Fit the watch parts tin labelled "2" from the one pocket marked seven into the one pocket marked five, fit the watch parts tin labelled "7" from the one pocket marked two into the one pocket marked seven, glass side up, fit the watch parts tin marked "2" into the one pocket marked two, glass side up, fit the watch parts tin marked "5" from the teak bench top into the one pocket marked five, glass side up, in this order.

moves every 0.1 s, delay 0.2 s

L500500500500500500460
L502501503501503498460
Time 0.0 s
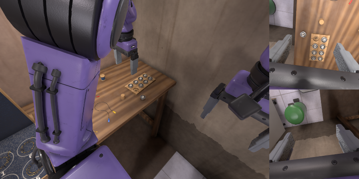C545 R553568285500600500433500574094e596533217 L490584367500600500433500574094e485507286

L506504507502507496460
L512510514503511493482
L518516522503514492500e494502523
L524524530503516491500e503508532
L528532536504518490500e504512540
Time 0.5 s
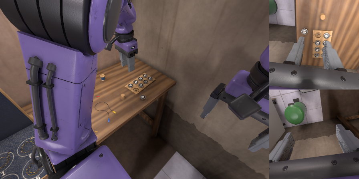C545 R553568286500600500433500574094e596533217 L492586370504600502439501579043e484507289

L531538538504518489500
L531541538505518489500
L530542537505518489500
L528544535505519489500
L527546532505518489500
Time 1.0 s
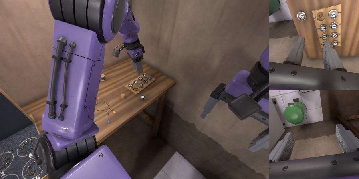C545 R553568285500600500433500574094e596533216 L506602387522597503465505594043e483512307

L525549530505517489500
L522547525505515490500
L517544520504514491500
L511535513503510493500
L506526508
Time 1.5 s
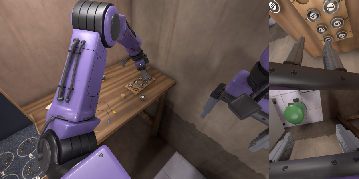C545 R553568285500600500433500574094e596533216 L517623400538593501493502600043e478526329

L503515504
hold
hold
hold
L500500500
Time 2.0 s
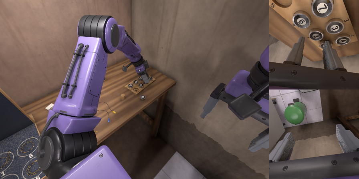C545 R553568285500600500433500574094e596533216 L520632403542591500499500600043e476535337

hold
L501503500
L501506501
L501509501
L500510501
L500508500
L500506500
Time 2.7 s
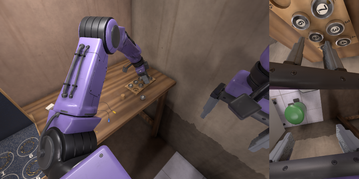C545 R553568286500600500433500574094e596533217 L520634404542591500499500600043e477536338

hold
hold
L500500499500501500487
hold
hold
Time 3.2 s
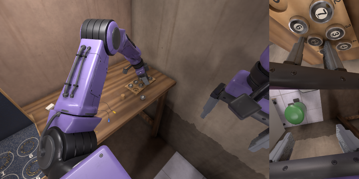C545 R553568285500600500433500574094e596533217 L520637404542591500499500600043e477538338

hold
L500495500
L500490500
L500485500
L499482498
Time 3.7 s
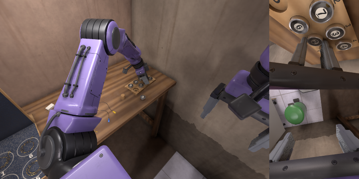C545 R553568285500600500433500574094e596533216 L520636404542591500500500600032e477538338

L493483493
L486486485e492480487
L477491475e486476484
L470496468e481475482
L469502467500500500500e479479484
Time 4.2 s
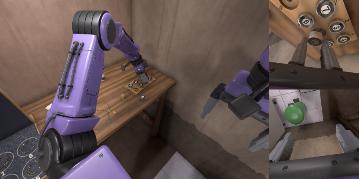C545 R553568285500600500433500574094e596533216 L518629401542591500500500600032e474532335

L473506471
L481509480
L489509488
L495507494
hold
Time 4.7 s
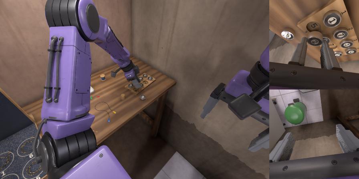C545 R553568286500600500433500574094e596533217 L506630389543591501500500600032e466523329

hold
hold
L499502499
L498505499
L498507499
L499506500
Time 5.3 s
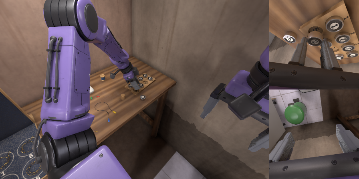C545 R553568285500600500433500574094e596533217 L504632387542591500500500600032e465523329

L500505500
L500506500
L500507499
L500507499
L500506499500500500497
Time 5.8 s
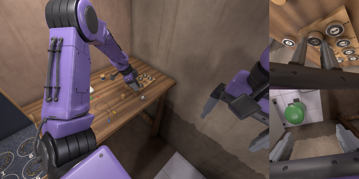C545 R553568285500600500433500574094e596533216 L504634387542591500500500600032e465525330

hold
hold
hold
hold
L500500500500500500511
hold
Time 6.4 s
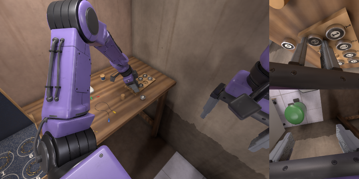C545 R553568286500600500433500574094e596533217 L504637387542591500500500600032e465526331

hold
hold
L500497500
L500491500
L500485505
L500481515
